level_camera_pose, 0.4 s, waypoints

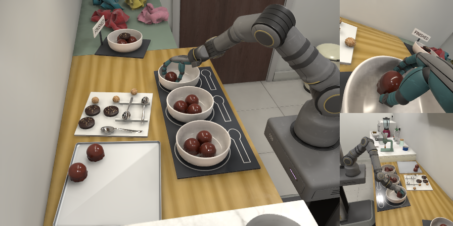R 5 660 1016, -37 92 -12, -76 -23 61, 53, tips 13 6 104, 17 72 105, 3 72 105. Base. Camera 697, 0 64 77, 100 0 0
R501665504463592488424477561053t500500500i500500500m500500500 B500500500

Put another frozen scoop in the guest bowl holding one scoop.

R499653499463592487424477561053t501499500 B500499500
